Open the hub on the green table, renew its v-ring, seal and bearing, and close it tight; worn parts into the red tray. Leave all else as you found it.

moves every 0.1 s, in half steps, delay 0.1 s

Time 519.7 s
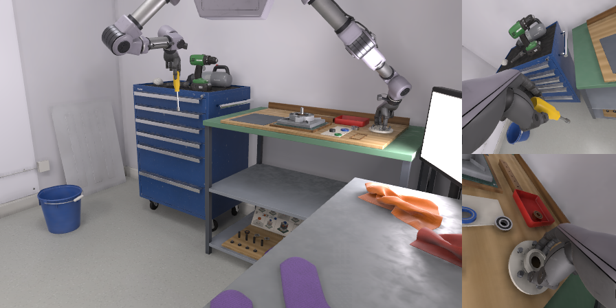C517 R682589676501600500498500600045t515518624i523578625m505578625r488543556l472540551e627497618 L434538716500600500497500400020t515472624i522437625m505437625r488457556l472460550e392497620

Rt501511498i500494499m500494499
Rt500499500i500501500m500500501
Rm500501500
Ri500501500
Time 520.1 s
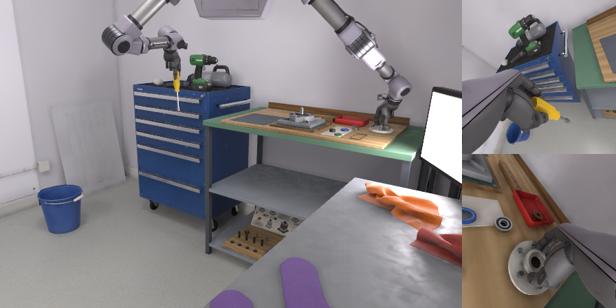C517 R682589676500600500498500600047t514516624i523578625m505579625r488543556l472540551e627497619 L434538716500600500497500400020t515472624i522437625m505437625r488457556l472460550e392497620

Rt500501500i500501500m500501499
Rt500498500i500503500m500503500
Rt501494500i501507500m500507500r500499503l500499502
Rt501492500m500507500r500499505l501498505
Rt501496500i500503500m500503500r500499505l501498506
R500496500i500499500r500499505l500499505
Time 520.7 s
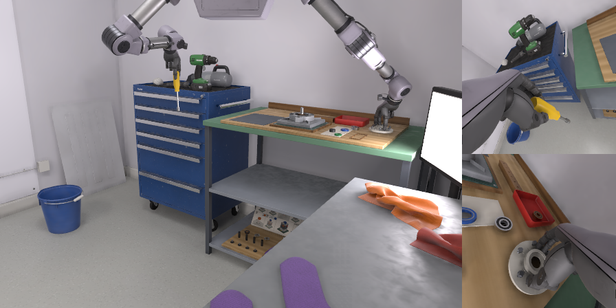C517 R682589676500600500498500600061t515510624i524586625m505586625r488542559l473539553e627497619 L434538716500600500497500400020t515472624i522437625m505437625r488457556l472460550e392497620

R502478500t500501500i500498500m500498500r500499505l500500503
R502460500t500501500i500498500m500497500r500499504l500500502
R500468498t500501500
R498486500i500499500
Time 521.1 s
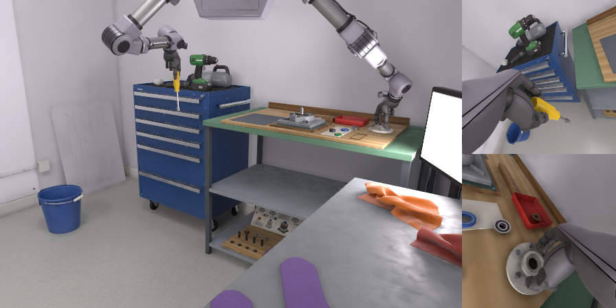C517 R682585676500600500498500600060t515509624i524584625m505585625r489540565l473538559e628495614 L434538716500600500497500400020t515472624i522437625m505437625r488457556l472460550e392497620

hold
hold
R502458498t500502500i500498500m500498500
R498416500t500505500i500495500m500495500
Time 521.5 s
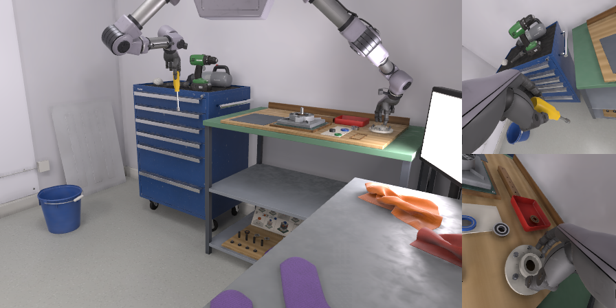C517 R682583676500600500498500600059t515510624i524584625m505584625r489540566l473538559e629494611 L434538716500600500497500400020t515472624i522437625m505437625r488457556l472460550e392497620

R486402505500502498500i500495500
R461420514500506500500t500505500i500495500m500495500
R431460524500510502500t500504500i500495500m500495500
R408488531500514502500t500504500
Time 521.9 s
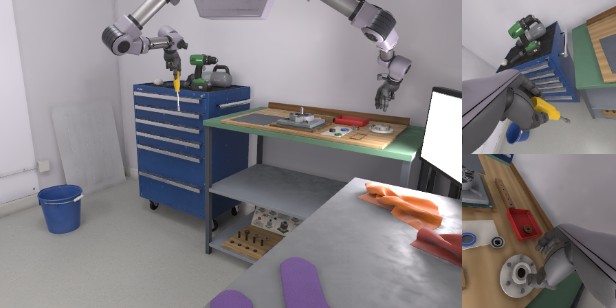C517 R679566677501600500500500600049t515514624i523578625m505578625r489540566l473538559e636479597 L434538716500600500497500400020t515472624i522437625m505437625r488457556l472460550e392497620

R396502534502516502500t500503500m500499500
R398504534502516502500t501515498i499493499m500493499r500500498l500500499
R400502534502516500500t500501500i500499500m500499500r500500501l500500501
R402502534502516500500i500502500m500501500r500500501l500500501
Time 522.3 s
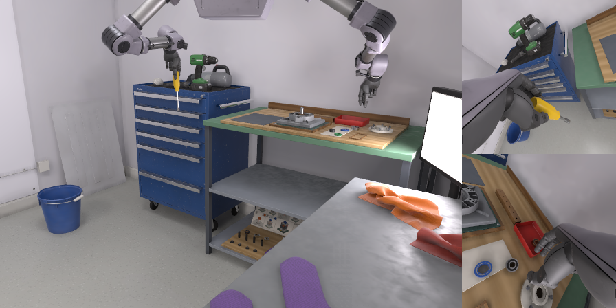C517 R658564684500600499511501599037t516521624i523573625m505574625r489540565l473538559e631484590 L434538716500600500497500400020t515472624i522437625m505437625r488457556l472460550e392497620

R402502534500516500500t499494501
R404502535500516500500
R402502534500516500500
R400502534500516500500
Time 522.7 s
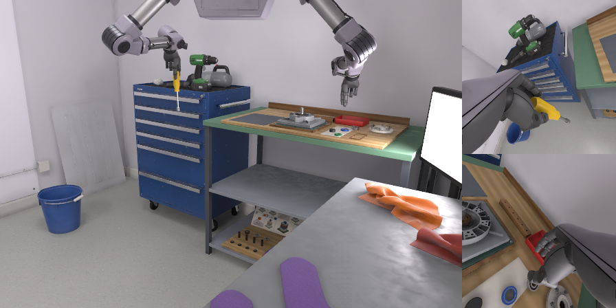C517 R637565691500600500523500597040t515519624i523575625m505574625r489540566l473538560e614502589 L434538716500600500497500400020t515472624i522437625m505437625r488457556l472460550e392497620

R400502536500516500500
R400502534500516500500
R402504534500514500500
R402504534500514500500
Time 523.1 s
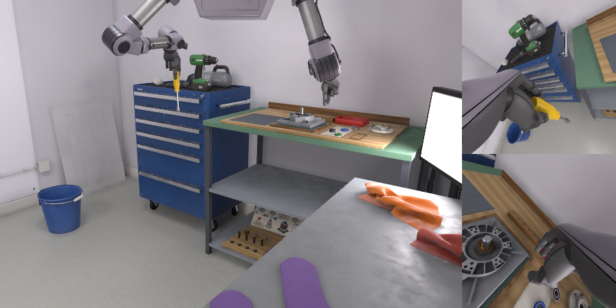C517 R616565699500600500535500594040t515519625i523575625m505575625r489540566l473538560e586520597 L434538716500600500497500400020t515472624i522437625m505437625r488457556l472460550e392497620

R402504534500516500500
R406506531500516500500
R439512520
R477516509
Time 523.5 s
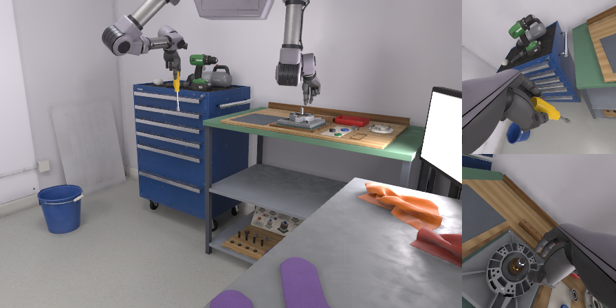C517 R595566706500600500545500589040t515519625i523575625m505575625r489540566l473538560e555525609 L434538716500600500497500400020t515472624i522437625m505437625r488457556l472460550e392497620

R500512500
hold
hold
hold
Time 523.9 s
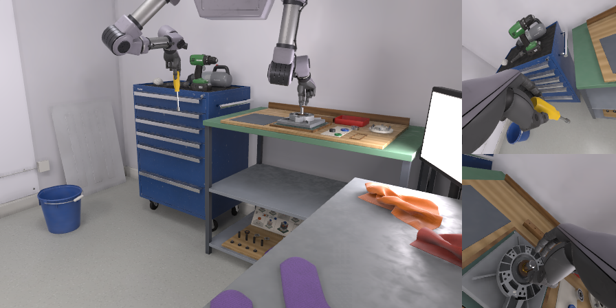C517 R593568707500600500546500589040t515519625i523575625m505575625r489540566l473538560e551524610 L434538716500600500497500400020t515472624i522437625m505437625r488457556l472460550e392497620

hold
R500538500500502500500
R498572500
R498564498
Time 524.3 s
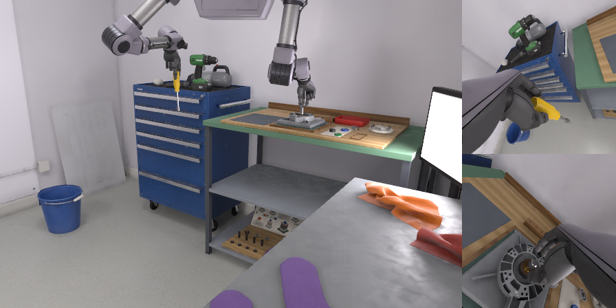C517 R593573707500600500547500589040t515519625i523575625m505575625r489540566l473538560e551524610 L434538716500600500497500400020t515472624i522437625m505437625r488457556l472460550e392497620

R498532500500500500500
R500516502
R500514500
hold
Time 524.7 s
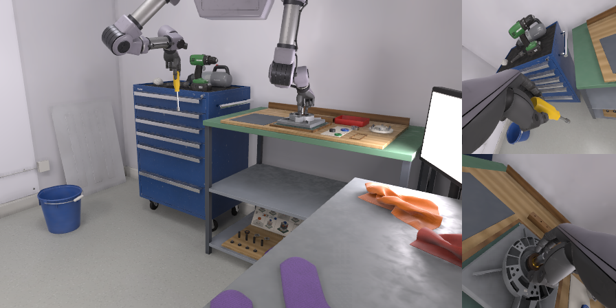C517 R592580707500600500547500589039t515519625i523575625m505573624r489540566l473538560e552525610 L434538716500600500497500400020t515472624i522437625m505437625r488457556l472460550e392497620

R500506498
Rm500503502
Ri500501501m500504502
Rt500503500i500500501m500502502
Rt500506500i500496500m500498501
Ri499494500m500497501
Rt500500499i499494500m500496501
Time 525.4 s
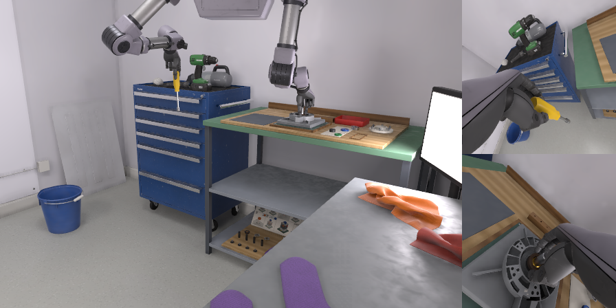C517 R592581707501600501546499589035t515522625i523573626m505571625r489540566l473538560e552525610 L434538716500600500497500400020t515472624i522437625m505437625r488457556l472460550e392497620

R500504500t500502499i500499500m500501500
Rt501518496i500494498m500494498r500500498l500500498
Rt503533490i499487496m500488495r500500497
Rt505542483i498481494m500483493r500500497l500500497
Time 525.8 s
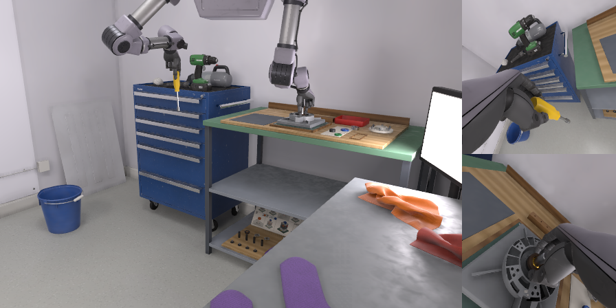C517 R592581707500600501546499589032t515522624i522570625m505569625r489540566l473538559e552525610 L434538716500600500497500400020t515472624i522437625m505437625r488457556l472460550e392497620

Rm500482493r500500497
Ri498480493r500500497l500500498
Rr500500497l500500498
Rr500500497l500500498
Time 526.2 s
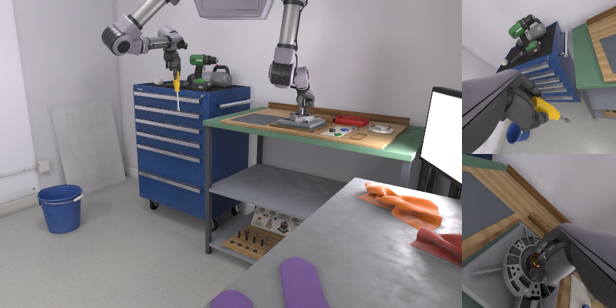C517 R592581707500600500547500589029t514525624i522569625m505568625r489540561l473538556e552525610 L434538716500600500497500400020t515472624i522437625m505437625r488457556l472460550e392497620

hold
Ri498480494r500501497l500501498
hold
hold
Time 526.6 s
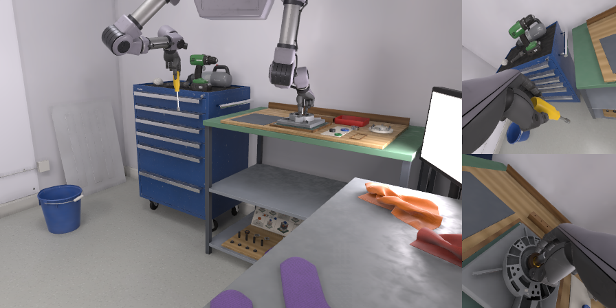C517 R592581707500600500547500589029t514525624i522569625m505568625r488541558l473538554e552525610 L434538716500600500497500400020t515472624i522437625m505437625r488457556l472460550e392497620

R500498500r500501499l500501498
R500494500 Lt505462484i498525489m500514494
R500492500t506536485i498481494m500483493r500502499
R500488502t505530489i499484495m500485494l500501499
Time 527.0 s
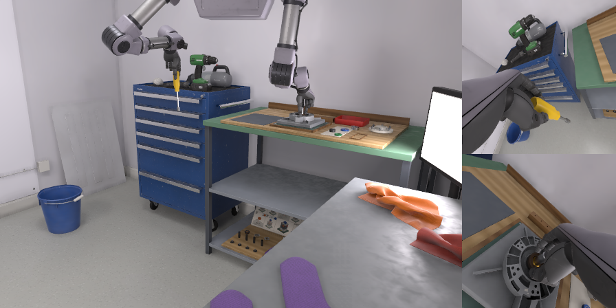C517 R592581707500600500547500589029t514525624i523570625m505569625r488542556l472539551e552525610 L434538716500600500497500400020t514472624i522437625m505437625r488457556l472460550e392497620

R500486502t505533487i499482494m500483493
R500480502t505537485i498480494m500481492
R500478500t504531489i499484495m500485494
R500470498t503528491i499485496m500487495
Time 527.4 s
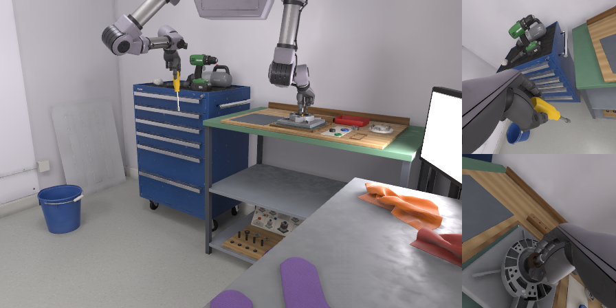C517 R592578707500600500547500588029t515525624i523570625m505568625r488544555l472540551e552524610 L434538716500600500497500400020t514472624i522437625m505437625r488457556l472460550e392497620

R500466500
R500466500
R500464500
R506466502
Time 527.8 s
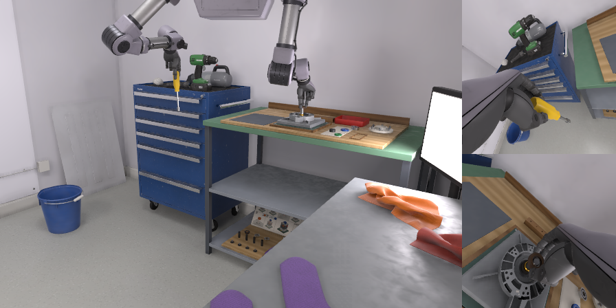C517 R592571707500600500547500588030t515525624i523570625m505569625r488544555l472540551e551524610 L434538716500600500497500400020t514472624i522437625m505437625r488457556l472460550e392497620

R541482516500502500500
R580500531500506500500
R602508536498506500500
R602508536500506500500t504532488i499483495m500485494
